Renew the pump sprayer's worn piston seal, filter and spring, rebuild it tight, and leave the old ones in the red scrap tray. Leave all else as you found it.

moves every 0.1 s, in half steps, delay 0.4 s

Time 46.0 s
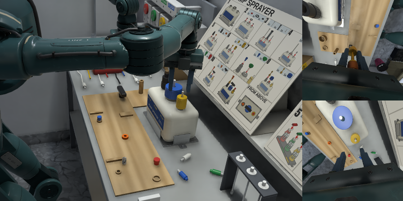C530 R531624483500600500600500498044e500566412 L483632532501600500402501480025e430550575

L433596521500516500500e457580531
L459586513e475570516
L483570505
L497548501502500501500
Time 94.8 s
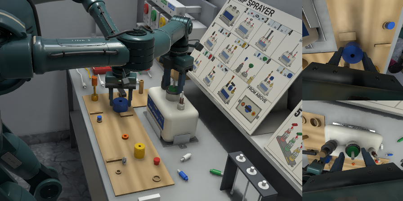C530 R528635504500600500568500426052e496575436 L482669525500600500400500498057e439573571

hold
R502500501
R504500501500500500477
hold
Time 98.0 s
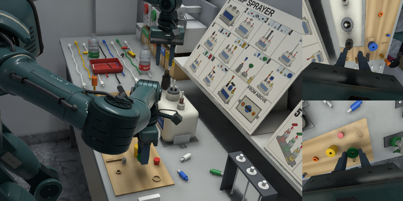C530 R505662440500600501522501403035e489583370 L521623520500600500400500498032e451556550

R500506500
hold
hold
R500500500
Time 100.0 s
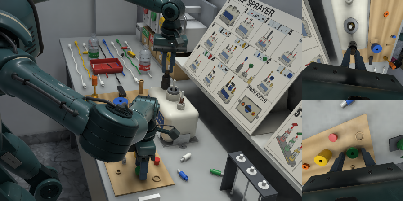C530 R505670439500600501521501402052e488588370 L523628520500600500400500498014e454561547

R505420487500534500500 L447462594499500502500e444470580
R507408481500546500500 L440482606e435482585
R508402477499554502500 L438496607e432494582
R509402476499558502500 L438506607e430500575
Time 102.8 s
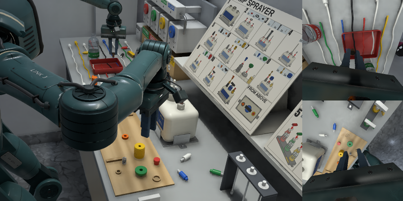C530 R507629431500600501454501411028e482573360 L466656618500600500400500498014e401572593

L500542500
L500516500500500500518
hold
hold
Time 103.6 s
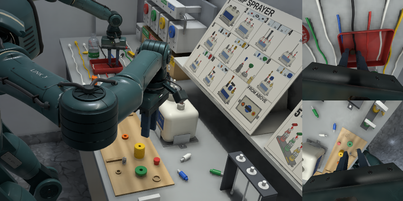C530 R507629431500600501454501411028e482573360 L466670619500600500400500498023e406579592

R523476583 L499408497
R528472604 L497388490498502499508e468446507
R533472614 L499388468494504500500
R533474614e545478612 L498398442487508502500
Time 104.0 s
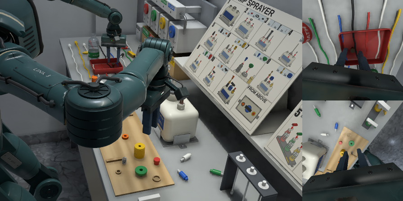C530 R509628435500600501454501411028e483573362 L466665619500600500400500498032e405578592

R534476617e535480615 L498418416482510502500
R534478617 L498438399480512501500
R534482617 L498458389478514503500
R534488617 L497470384475516504500
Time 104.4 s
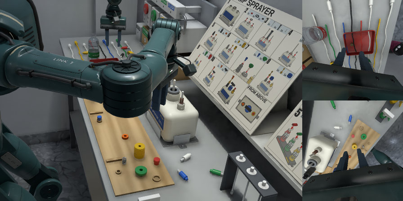C530 R515622457500600500454500411028e495571381 L466643615501600497400501500040e398568594

R534498617 L498480382475516506500
R533512610 L497488380475516506500e514492497
R525536583 L497496380475516506500
R516558550 L497500380475516506500
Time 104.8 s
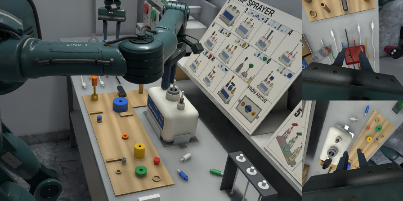C530 R521617482499600500454500411028e500568407 L466630593499599483400501510040e393564594

R510566520 L497504380476516506500
R505558504 L496506388478516507500
R502534501501500498500 L496508411481512506500
R500514500 L497508437486508503500e521502495
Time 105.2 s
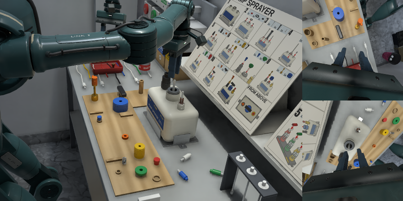C530 R527622503499600500454500411028e497569432 L465628568493594467402500521040e395563594

R500502500 L499504468
L500500487
L501500498498500499500
hold
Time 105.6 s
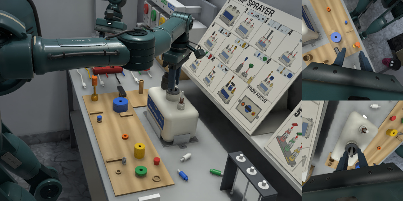C530 R528632504500600500454500411028e496575436 L465629547485588455405500531040e402565592

hold
R502500501 L497500503500526500500
R504500501500500500472 L494500504500556500500
L494500506500580500500
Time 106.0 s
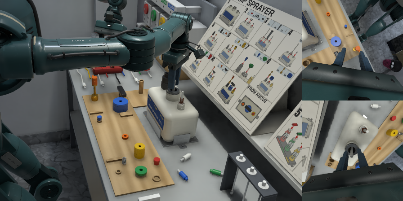C530 R528632504500600500454501411028e496575435 L465629544484587453405500532040e404565592

R502500501 L493500508502594501500e566488471
L494500511507594492500
L500500513511588483500
L500502511507592479500
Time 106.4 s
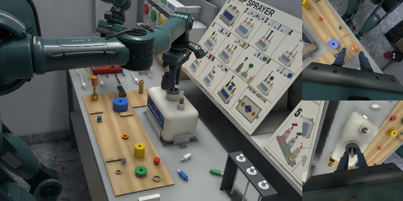C530 R528632504500600501454501411021e496575436 L464629544472587459417501556040e408565591

L503502510502600482500e514488490
L505502510500606487500e512486491
R500494500 L505500510498610493500e509488493
R500468500 L505500508499612497500e506490494
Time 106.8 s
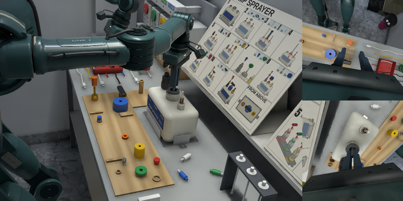C530 R528632505500600500454501411006e496575436 L463630547461591488472500596040e418563586

R500436500 L505500508500612500500e501494498
R500412500 L506500506503612503500e498492499
R499402502 L508500507507610505500e496490501
R499398502 L509498505513608505500e493488502
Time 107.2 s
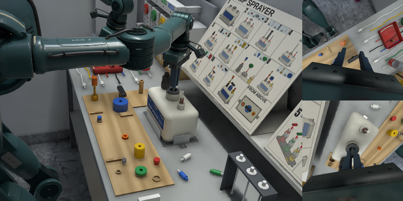C530 R528631504500600500454500411006e496575436 L464630549472594516550500587040e421561584

R497402501 L511498506518604502500e488488504
R483426500 L511498504522600499500e480490508
R462454499 L512498502520598497500e467494516
R433492497 L511498498511602498500e439500529
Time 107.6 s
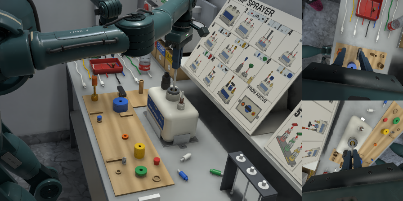C530 R528612505500600501454501411006e496566437 L466630550493593536598499522040e421559584

R412526496 L511500493503606499500e409508540
R408556496 L508502490499608502500e395516539
R416572497 L507502488499604502500
R430590498 L504502489500586500500
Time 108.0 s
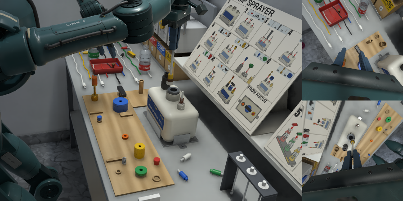C530 R522598504501600501454501411006e494558436 L468629551525587542586500449040e416557586

R446602497 L502500490500564500500e438528514
R465608498 L501500496500536500500e463522508
R484608498
R496590499
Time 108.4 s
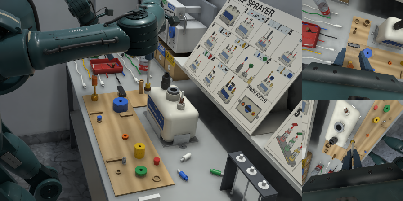C530 R504610503501600500454501411006e498562429 L470629549548587513526500404040e396560593

R500564500
R500540500
R498526499
R500512500
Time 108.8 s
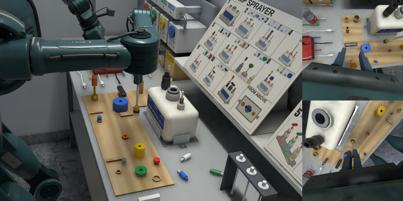C530 R498633503500600500454500411006e499574428 L470629548550587502504500400040e387564595

hold
hold
R500500500
hold
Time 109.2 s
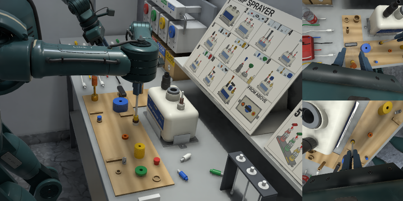C530 R498641503500600500454500411006e499579428 L470629548550587502504500400040e387564595

hold
hold
R500500500500500500522
hold
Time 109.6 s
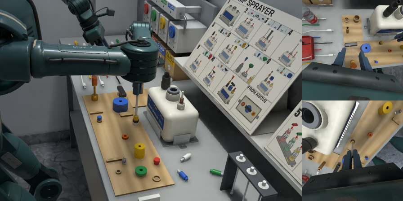C530 R498641503500600500454500411006e499579428 L470629548550587502505500400040e387564595

hold
hold
hold
R500494500502504501500
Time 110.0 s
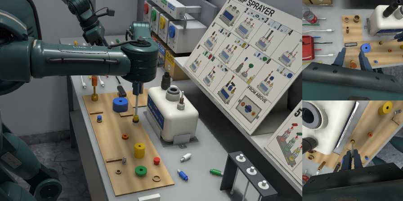C530 R497641503500600500454500411009e499579428 L470629548550587502505500400040e387564595

R500484500501508503509
R498488499505528508500
R496502501512552515500
R496516501519570519500 L501500498
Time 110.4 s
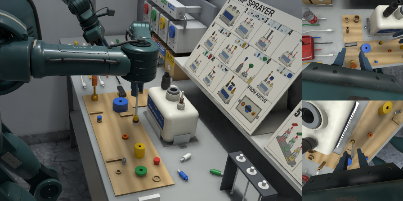C530 R497641503500600500453500412028e499579428 L470629548550587502505500400040e387564595

R497522503525580520500
R499524504528584516500
R501524504530586511500
R502524505531584507500
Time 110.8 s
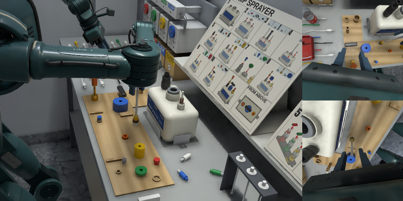C530 R497639503493599508431501428037e499580425 L470629548550587502505500400040e387564595

R505526504531582503500
R506524502526570499500
R504524499520552497500
R503540499511532498500
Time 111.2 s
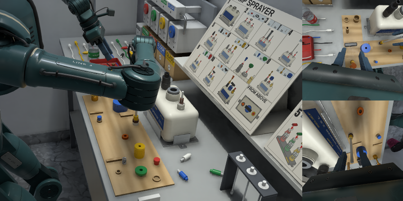C530 R497644504493595530403501474037e499587412 L470629548550587502504500400040e388564595

R503562499
R500570500
R500562500
R498542499
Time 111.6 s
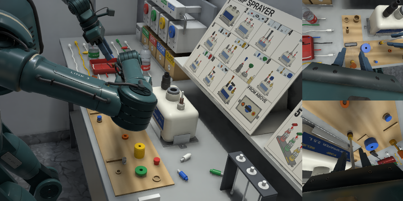C530 R498650504514587547404501527037e498595404 L470629548550587502505500400040e388564595

hold
R500502500
hold
hold
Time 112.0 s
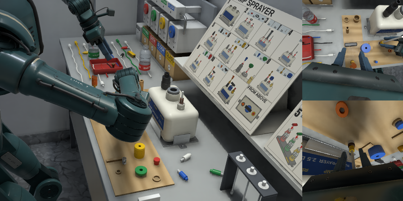C530 R498663504515587547405500530037e495602404 L470629548550587502505500400040e388564595

hold
R502498501500500500474
R502496501
hold
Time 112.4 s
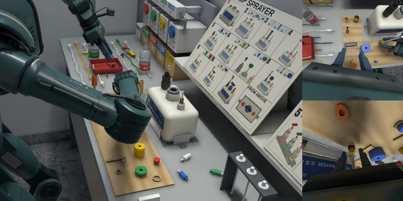C530 R498664504515587547405500530037e495603404 L470629548550587502505500400040e388564595

hold
hold
hold
hold
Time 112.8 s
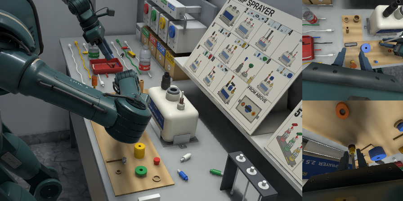C530 R498664504515587547405500530024e495603404 L470629548550587502505500400040e388564595

R500490500e504488499
R500474500
R502450501
R502428501
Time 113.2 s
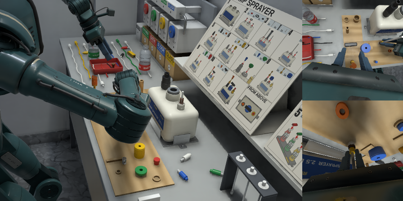C530 R498664504515587547405500530016e495603404 L470629548550587502505500400040e388564595

R502412501
R500406500
R500402500
R500402500e511448498
